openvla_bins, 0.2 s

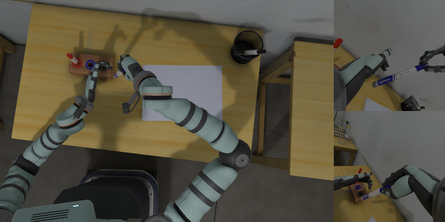R -126 -121 1106, -32 -1 95, -36 -92 -13, 4, tips 13 30 104, 20 43 105, 6 49 105. L -166 -111 1191, 95 -29 -6, 28 95 -16, 0, tips 54 -80 67, 20 -68 88, 4 -70 94. Base. Camera 1398, 0 -9 -100

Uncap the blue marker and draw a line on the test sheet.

128 128 128 128 128 128 0 128 128 128 128 128 128 128 128 128 153 121 127 128 128 128 0 128 128 128 128 128 128 128 128 128 128 128 128
